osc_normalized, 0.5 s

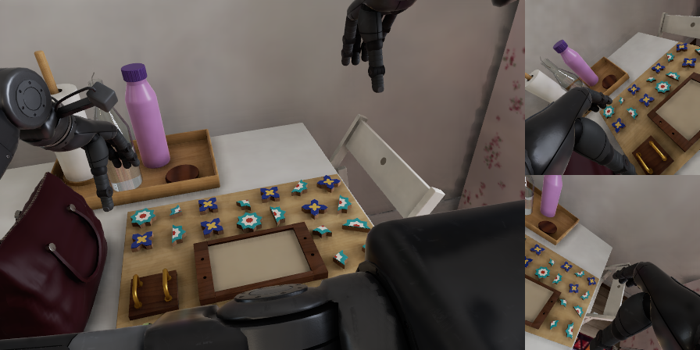R 436 22 409, 0 0 -100, 100 0 0, 96, tips 15 -12 123, 21 106 124, 4 106 125, -13 107 122, -28 104 102. L 438 418 269, -3 -15 -99, -98 19 0, 96, tips 15 12 123, 21 -106 124, 4 -106 125, -13 -107 122, -28 -104 102. Base. Camera -105 247 621, 82 -9 -57, -15 -99 -6

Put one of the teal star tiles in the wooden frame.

[0.002, -0.001, -0.001, 0.000, 0.000, 0.000, -1.00, 0.000, 0.000, 0.000, 0.000, 0.000, 0.000, 0.000, 0.000, 0.000, 0.000, 0.000, 0.000, 0.000, 0.000, 0.000, 0.264, -0.600, -0.485, 0.043, -0.041, -0.414, -1.00, 0.000, 0.000, 0.000, 0.000, 0.000, 0.000, 0.000, 0.000, 0.000, 0.000, 0.000, 0.000, 0.000, 0.000, 0.000, 0.000, 0.000, 0.000]
